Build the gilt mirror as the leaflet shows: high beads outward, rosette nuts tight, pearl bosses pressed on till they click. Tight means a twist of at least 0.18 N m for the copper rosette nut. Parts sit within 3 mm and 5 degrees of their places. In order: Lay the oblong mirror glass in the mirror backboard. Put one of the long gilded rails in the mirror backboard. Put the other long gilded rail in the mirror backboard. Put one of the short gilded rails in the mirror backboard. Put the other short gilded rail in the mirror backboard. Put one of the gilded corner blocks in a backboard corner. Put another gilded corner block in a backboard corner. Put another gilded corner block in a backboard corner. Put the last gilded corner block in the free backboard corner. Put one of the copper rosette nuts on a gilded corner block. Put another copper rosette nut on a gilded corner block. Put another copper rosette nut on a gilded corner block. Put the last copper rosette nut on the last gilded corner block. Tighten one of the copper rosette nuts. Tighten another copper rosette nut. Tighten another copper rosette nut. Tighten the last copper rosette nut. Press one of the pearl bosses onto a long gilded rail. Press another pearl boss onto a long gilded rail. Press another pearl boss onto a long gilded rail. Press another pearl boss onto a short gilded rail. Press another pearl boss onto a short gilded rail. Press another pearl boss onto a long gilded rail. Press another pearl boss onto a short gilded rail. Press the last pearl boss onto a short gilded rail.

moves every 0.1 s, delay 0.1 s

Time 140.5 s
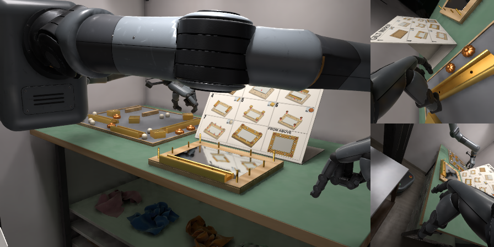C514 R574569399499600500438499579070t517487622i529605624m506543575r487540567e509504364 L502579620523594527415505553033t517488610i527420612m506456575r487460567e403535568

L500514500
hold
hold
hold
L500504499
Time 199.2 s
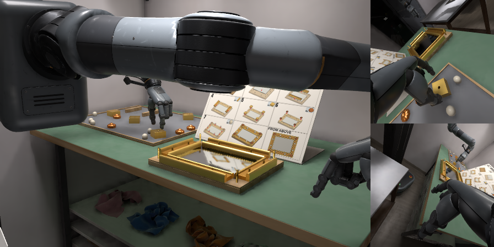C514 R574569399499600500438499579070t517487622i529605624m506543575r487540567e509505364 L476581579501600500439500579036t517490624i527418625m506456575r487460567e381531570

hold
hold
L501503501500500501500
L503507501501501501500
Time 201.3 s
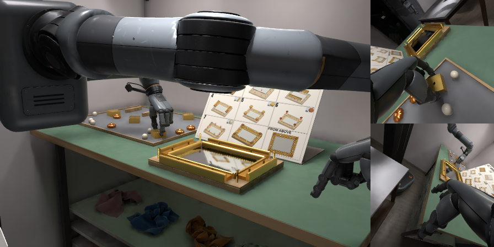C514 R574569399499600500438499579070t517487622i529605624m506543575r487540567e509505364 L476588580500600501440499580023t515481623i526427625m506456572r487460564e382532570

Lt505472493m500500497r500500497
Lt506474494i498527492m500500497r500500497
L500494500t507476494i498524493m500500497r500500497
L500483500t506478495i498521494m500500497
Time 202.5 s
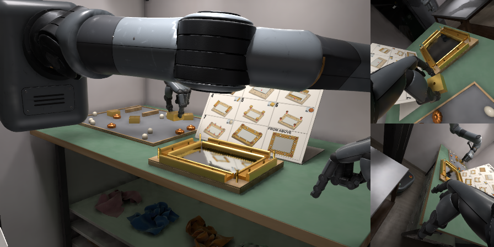C514 R574569399499600500438499579070t517487622i529605624m506543575r487540567e509505364 L495568568499600501426498567024t516481623i526427625m506455564r486458557e391529572

L537502469500488499500r500499500
L535506469500489499500i498521494
L528511475500491499500
L518515484500494499500
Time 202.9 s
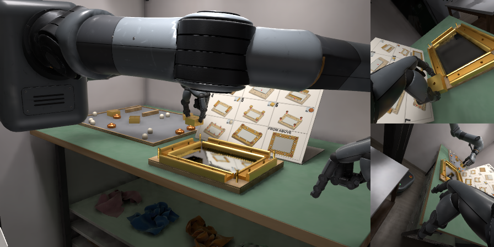C514 R574569399500600500438499579070t517487622i529605624m506543575r487540567e509504364 L511570554499600501415499553024t516481623i526427625m506455564r486457557e403533570

L508514492500497499500
L502507497
hold
hold
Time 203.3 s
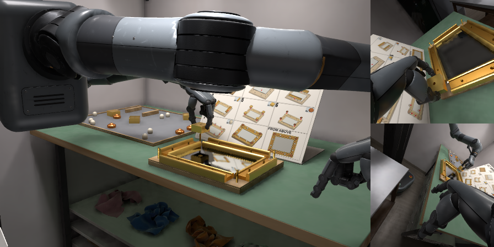C514 R574569399499600500438499579070t517487622i529605624m506543575r487540567e509505364 L514574551500600501413500550024t516481623i526427625m506455564r486457557e406536568

hold
L500501500500499500500
L500502501499497501500
L500502501499497502500
L500503500
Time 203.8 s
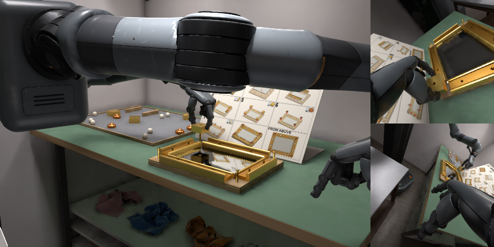C514 R574569399499600500438499579070t517487622i529605624m506543575r487540567e509505364 L514574551500600500412499548024t516481623i526427625m506455564r486457557e406536567

L500503500500500500500
L500503500
L500503500
L500503500
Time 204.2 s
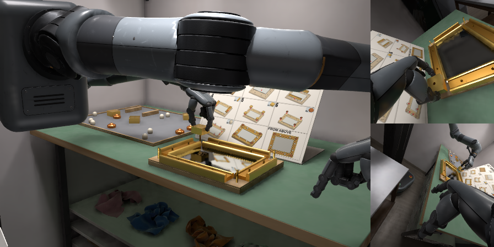C514 R574569399499600500438499579070t517487622i529605624m506543575r487540567e509505364 L514576551499600500412499547024t516481623i526427625m506455564r486457557e406537567

L500503500
L499503501
L499504501t505479496i498520495
L500504501
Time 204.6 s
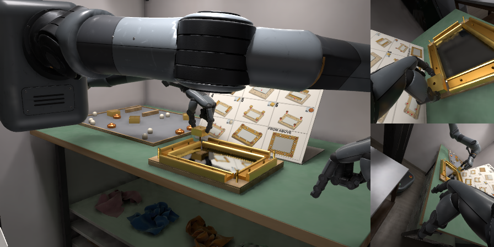C514 R574569399499600500438499579070t517487622i529605624m506543575r487540567e509505364 L514577551499600500412499547024t516481623i526427625m506455564r486457557e406537567

L500503501
L500503500
L500503500
L500502500
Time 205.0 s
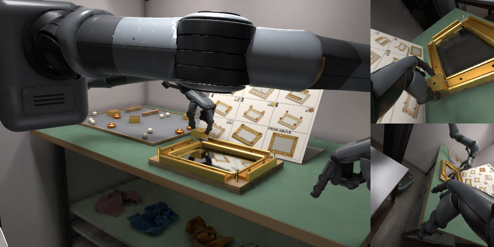C514 R574569399499600500438499579070t517487622i529605624m506543575r487540567e509505364 L514579552499600500412499547024t517481624i526427625m506455564r486457557e406538567

L499503500
L499504500
L500505500
L500505499
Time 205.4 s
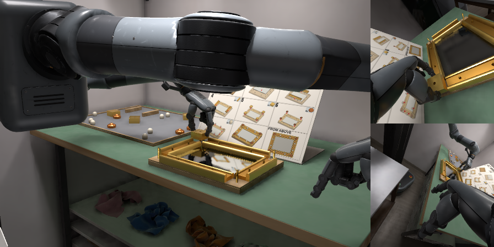C514 R574569399499600500438499579070t517487622i529605624m506543575r487540567e509505364 L514580552499600500412499547024t517481624i526427625m506455564r486457557e406538566

L500505499
L500504499
L500504500
L500504500
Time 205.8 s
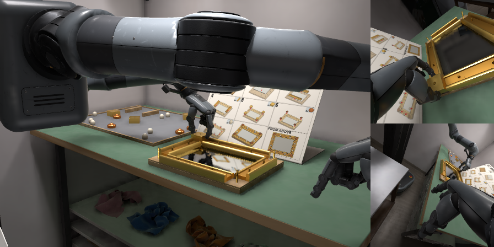C514 R574569399499600500438499579070t517487622i529605624m506543575r487540567e509505364 L514583551499600500412499547024t517481624i526427625m506455564r486457557e406539566

L500504500
L500504500
L500504500
L499504500
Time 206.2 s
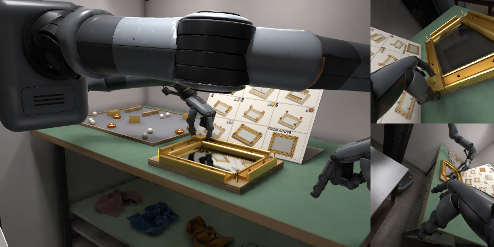C514 R574569399499600500438499579070t517487622i529605624m506543575r487540567e509505364 L514584551499600500412499547024t517482624i526427625m506455564r486457557e406540566

L500500500
hold
L500500500
hold
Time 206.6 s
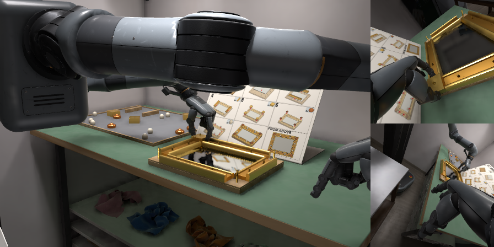C514 R574569399499600500438499579070t517487622i529605624m506543575r487540567e509505364 L514584551499600500412499547024t517482624i526427625m506455564r486457557e406540566

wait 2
Lt502487498i499513497
L500499500t501497500i500503500
Lt500501500i500499500
L500498500t500501500i500499500
L499488500t500501500i500498500
L498477502t500502500i500498500
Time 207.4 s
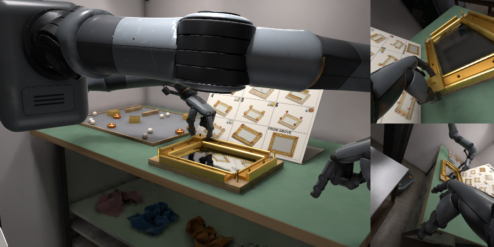C514 R574569399499600500438499579070t517487622i529605624m506543575r487540567e509505364 L514584551499600500412499547027t517484624i526425625m506455564r486457557e406540566

L494472512500497500500t500506500i500494500m500501503r500501502
L488473524500495500500m500501507r500501505
L482481535500493500500i500496500m500501507r500501505
L477492542500491500500m500500506r500501505
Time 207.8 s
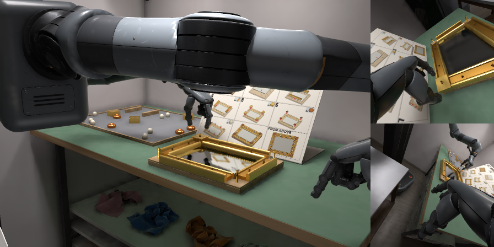C514 R574569399499600500438499579070t517487622i529605624m506543575r487540567e509505364 L512573557499600500410499543034t517488624i527420625m506456567r487458559e403535569

L474498544500490500500m500500504r500501504
L473500544500491500500m500500503r500501504
L472500543500491500500m500500502r500501503
L471501542500490500500
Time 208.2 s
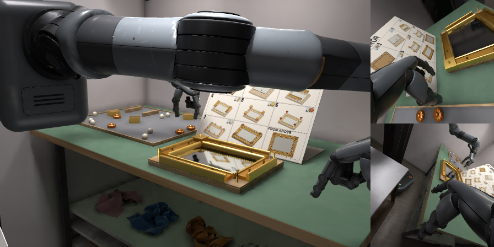C514 R574569399499600500438499579070t517487622i529605624m506543575r487540567e509505364 L501570576499600500405499530036t517490624i527418625m506456573r487459565e391532571

L470501542500490500500
L469500541500491500500t500499500
L468500540501491500500e477487500
L467501539501490500500e477487499
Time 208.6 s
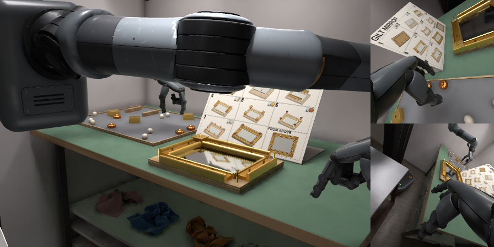C514 R574569399499600500438499579070t517487622i529605624m506543575r487540567e509505364 L487570594500600500401500516036t517490624i527418625m506456574r487460567e380528571

L466500538500490500500e479489498
L465501538500491500500e481490498
L465501537501491500500
L464501535501491500500
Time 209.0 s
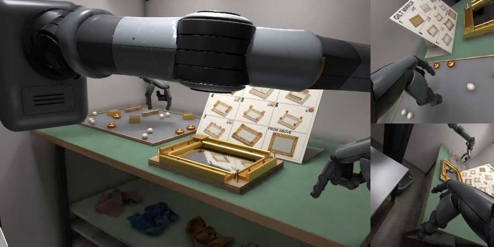C514 R574569399499600500438499579070t517487622i529605624m506543575r487540567e509505364 L472571612501600500400501501036t517489624i527418625m506456574r487460567e370523571

L462501534500491500500
L462503533500491500500
L464510530500491500500
L468517526500492501500
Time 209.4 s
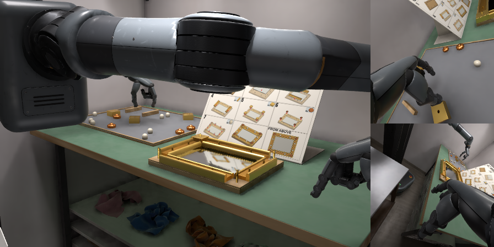C514 R574569399499600500438499579070t517487622i529605624m506543575r487540567e509505364 L456571627501600501401501487036t517489624i527418625m506456574r487460567e363520569

L478522517500495501500
L489522507501498500500
L497513502501499500500
L500504500
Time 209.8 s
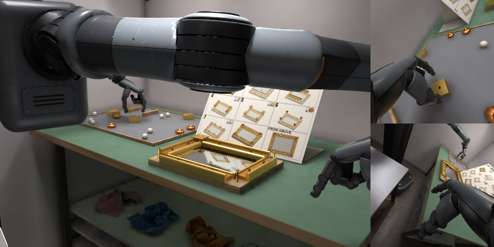C514 R574569399499600500438499579070t517487622i529605624m506543575r487540567e509505364 L446580635501600501402501480036t517489624i527418625m506456574r487460567e361522567

L500500500
hold
L500500500
L500503501
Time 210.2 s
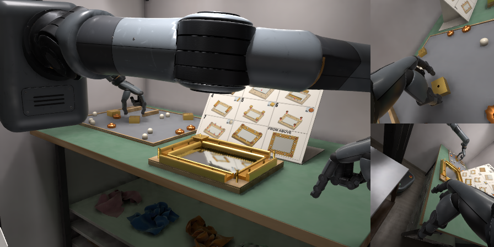C514 R574569399499600500438499579070t517487622i529605624m506543575r487540567e509505364 L446581635501600502402501479036t517489624i527418625m506456574r487460567e361523567

L500507501
L500510500
L500510500
L500508500
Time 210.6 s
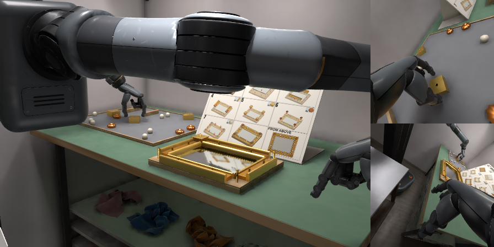C514 R574569399499600500438499579070t517487622i529605624m506543575r487540567e509505364 L446584635500600502402501479036t517489624i527418625m506456574r487460567e362524567

L500506500
L500504500
L500503500
L500502500
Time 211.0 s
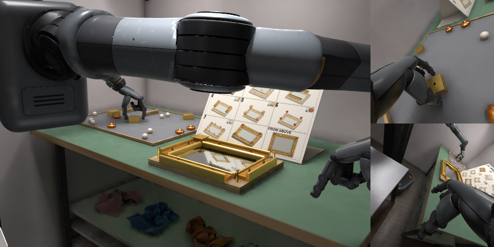C514 R574569399499600500438499579070t517487622i529605624m506543575r487540567e509505364 L446587635501600502402501479036t517489624i527418625m506456574r487460567e362526567

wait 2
Lt500499500i500503500
Lt500493500i499508500
Lt500489500i499511500
Lt500490500i499506500
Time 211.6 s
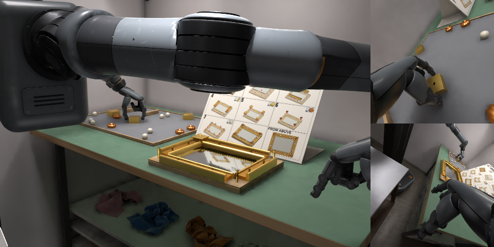C514 R574569399499600500438499579070t517487622i529605624m506543575r487540567e509505364 L446587635501600502402501479032t517488624i526422625m506456574r487460567e363526567

Lt500498499i499505499
Lt502488498i499516496m500500498r500500498
Lt503477494i498526491m500500497r500500497
Lt503473493i498526491m500500497r500500497
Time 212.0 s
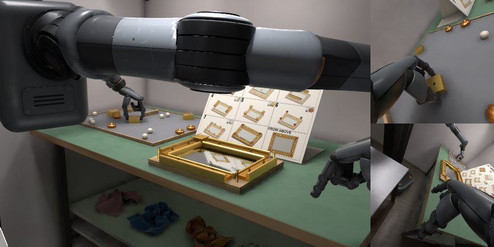C514 R574569399499600500438499579070t517487622i529605624m506543575r487540567e509505364 L446587635501600502402501479025t516483624i526428625m506456573r487460566e362526567

Lt504471493i498527491m500500497r500500497
Li498526492m500500497r500500497
Lt506474494i498525492m500500497r500500497
Lt505476495i498524493m500500497r500500497
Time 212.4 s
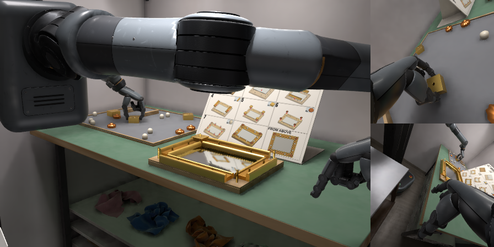C514 R574569399499600500438499579070t517487622i529605624m506543575r487540567e509505364 L446587635501600502402501479024t514482623i526429625m506456570r487460562e362526567

L500498500t505478496i498522494m500500497
L500487500t505479496i498520494m500500497r500499497e498490502
L501474499500501500500t505481497i498519495m500500497
L504463494500504500500t505482497i499518495m500499498
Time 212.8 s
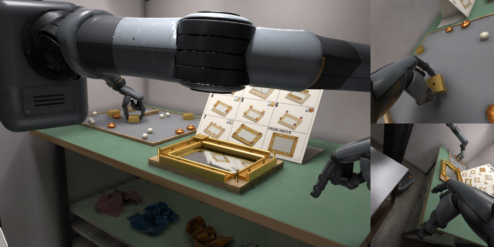C514 R574569399499600500438499579070t517487622i529605624m506543575r487540567e509504364 L446585636500600502402501479024t515483623i526428625m506456566r487459559e362524567

L510459486500508500500t504483497i498517496m500499498r500499499
L519467473500514500500
L526481462499521500500r500499499
L528491457499524500500
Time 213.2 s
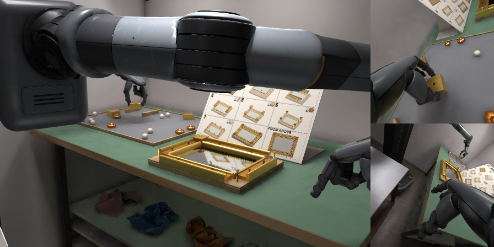C514 R574569399499600500438499579070t517487622i529605624m506543575r487540567e509504364 L451569629501600502400501492025t516483623i526428625m506455563r487458557e361518568

L528497454499525500500
L527499453500525500500
L525499452500525500500e514506504
L523499451499525500500e516507504
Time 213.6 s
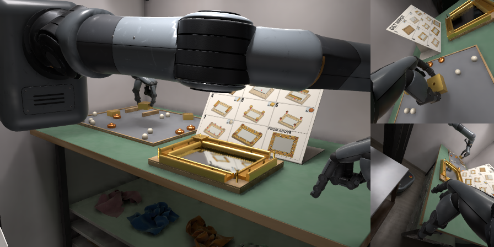C514 R574569399499600500438499579070t517487622i529605624m506543575r487540567e509504364 L464567606501600502406500534025t516483623i526428625m506455563r486457556e367522570

L521499451499525500500e519509504
L520500450499525500500e520510503
L518500449499526500500e521509503
L516499449499526500500
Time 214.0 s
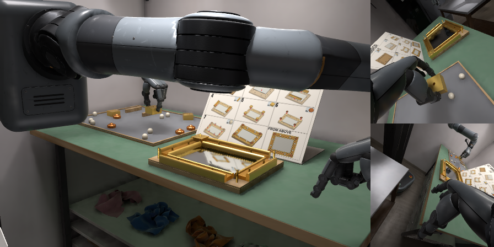C514 R574569399499600500438499579070t517487622i529605624m506543575r487540567e509504364 L472567586500600501422500563025t516483623i526428625m506455563r486457556e374525571

L514499449500526500500
L513499448500526500500
L511499448499526500500
L509499448499526500500
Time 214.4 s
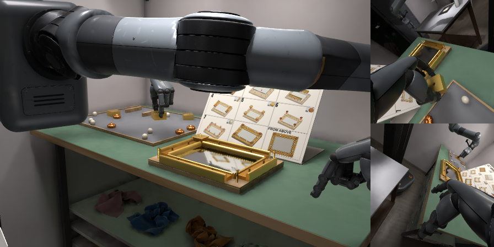C514 R574569399500600500438499579070t517487622i529605624m506543575r487540567e509505364 L479567563500600501454499589025t516483623i526428625m506455563r486457556e384529572

L507499449500526500500
L505499449500527500500
L504500449500527500500
L502500451500526500500
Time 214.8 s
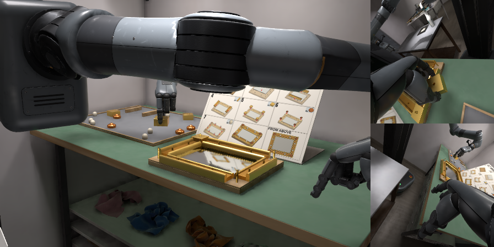C514 R574569399500600500438499579070t517487622i529605624m506543575r487540567e509505364 L482567540499600501493499600025t516483623i526428625m506455563r486457556e398533570

L500500452499526500500
L499503453499526500500
L498508456500524500500e530500491
L498515469500517500500e520495496
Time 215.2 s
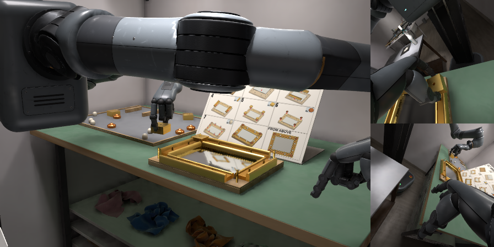C514 R574569399500600500438499579070t517487622i529605624m506543575r487540567e509505364 L482568519499600501534499594025t516483623i526428625m506455563r486457556e412536566

L498518484500509500500e509499497
L499512495e502502498
hold
hold
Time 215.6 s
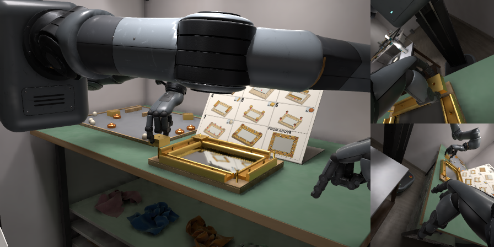C514 R574569399499600500438499579070t517487622i529605624m506543575r487540567e509505364 L482574510499600502549499587025t516483623i526428625m506455563r486457556e418536564

hold
L500500500
L499502500
L498504500500499500500
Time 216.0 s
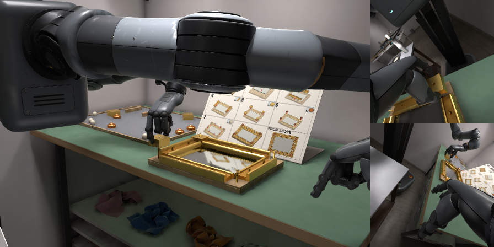C514 R574569399499600500438499579070t517487622i529605624m506543575r487540567e509505364 L482574510499600501549499587025t516483623i526428625m506455563r486457556e418536564

L498505500
L499504500
L500503500
L500503500
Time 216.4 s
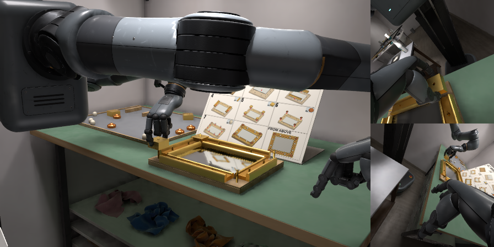C514 R574569399499600500438499579070t517487622i529605624m506543575r487540567e509505364 L481577510499600501548499588025t516483623i526428625m506455563r486457556e417537564

L500503500
L499503500
L499503500
L499503500
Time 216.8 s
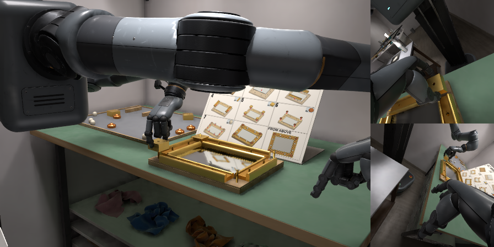C514 R574569399499600500438499579070t517487622i529605624m506543575r487540567e509505364 L481578510499600501548499588025t516483623i526428625m506455563r486457556e417537564

L499504500
L500504500
L500503500
L499502500
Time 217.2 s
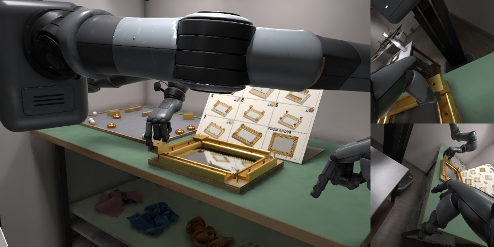C514 R574569399499600500438499579070t517487622i529605624m506543575r487540567e509505364 L481580510499600501548499588025t516483623i526428625m506455563r486457556e417538564

L499502500
L500504500
L500505500
L500505500
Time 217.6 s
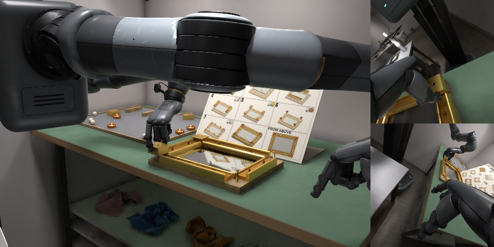C514 R574569399499600500438499579070t517487622i529605624m506543575r487540567e509505364 L481581510499600501548499588025t516483623i526428625m506455563r486457556e416538564

L500505500
L500505500
L501504500
L501504500
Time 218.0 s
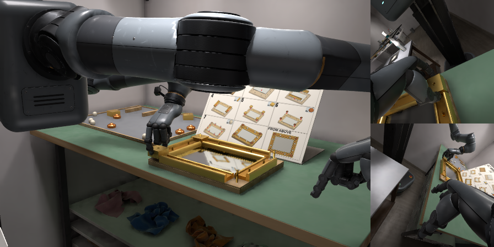C514 R574569399499600500438499579070t517487622i529605624m506543575r487540567e509505364 L481583510499600501548499588025t516483623i526428625m506455563r486457556e416539563

L500504500
L500504500501499500500
L500503500
L499499500499500500500
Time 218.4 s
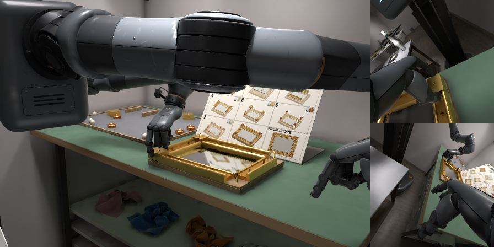C514 R574569399499600500438499579070t517487622i529605624m506543575r487540567e509505364 L481585510499600502548498588025t516483623i526428625m506455563r486457556e416539563

hold
hold
L500500500
hold
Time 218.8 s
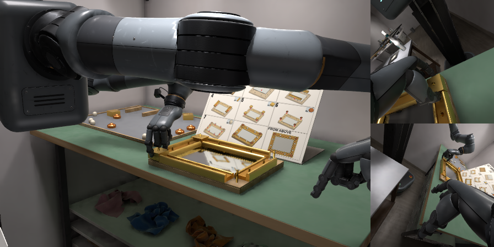C514 R574569399499600500438499579070t517487622i529605624m506543575r487540567e509505364 L481585510499600501548499588025t516483623i526428625m506455563r486457556e416539563

hold
L500500500501500500500t502491499i499509498
L500499500t499500500i500501500
Lt500501500i500499500
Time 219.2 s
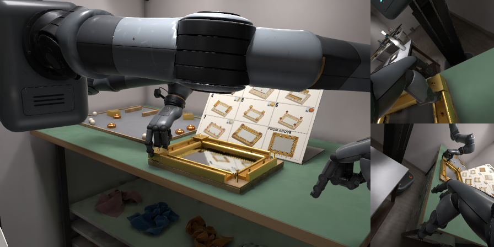C514 R574569399499600500438499579070t517487622i529605624m506543575r487540567e509505364 L481585510499600502548499588025t516483623i526428625m506455563r486457556e416539563

L500497500t500501500i500498500
L500488500t500502500i500498500
L500478502500499500500t500502500i500498500
L500472513500493500500t501507500i501492500m500501504r500501504
